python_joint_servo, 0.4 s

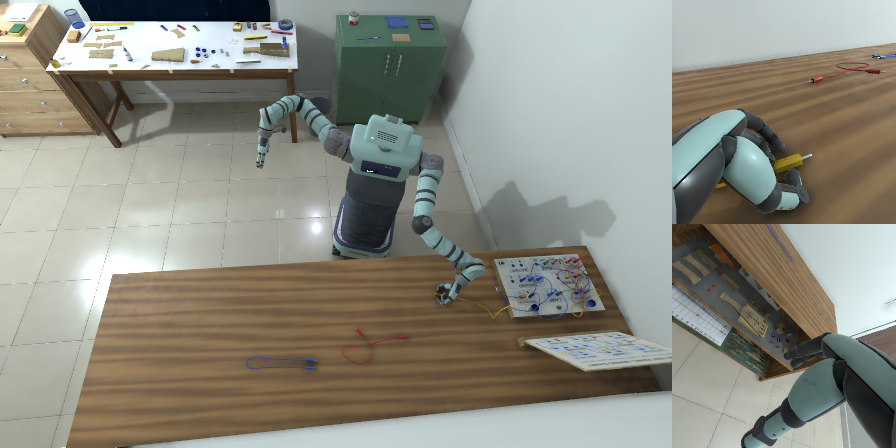R joints -62 56 99 122 132 -89 15, 244 -551 191, -1 -15 -99, 100 -1 -1, 81, tips 13 -10 103, 18 89 104, 3 90 105. L joints 103 13 119 78 106 118 87, 655 354 2, 8 -69 -72, -99 -12 0, 14, tips 14 -21 91, 14 -58 91, 6 -37 62. Torso joints 118. Base. Camera 1213 -57 1389, -50 -6 -86, -21 98 5
right.servo_j([-1.076, 0.976, 1.726, 2.126, 2.306, -1.550, 0.256])
right.gripper.move(0.081)
right.move_thumb(0.013, -0.010, 0.103)
right.move_index(0.018, 0.089, 0.104)
right.move_middle(0.003, 0.090, 0.105)
left.servo_j([1.802, 0.227, 2.074, 1.365, 1.843, 2.056, 1.521])
left.gripper.move(0.014)
left.move_thumb(0.014, -0.021, 0.091)
left.move_index(0.014, -0.058, 0.091)
left.move_middle(0.006, -0.037, 0.062)
torso.move(0.118)
base.move(0.000, 0.000, 0.000)

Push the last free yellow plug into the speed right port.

right.servo_j([-1.076, 0.977, 1.726, 2.126, 2.305, -1.550, 0.257])
left.servo_j([1.796, 0.224, 2.078, 1.358, 1.853, 2.044, 1.526])
left.move_thumb(0.015, -0.020, 0.091)
left.move_middle(0.005, -0.036, 0.063)
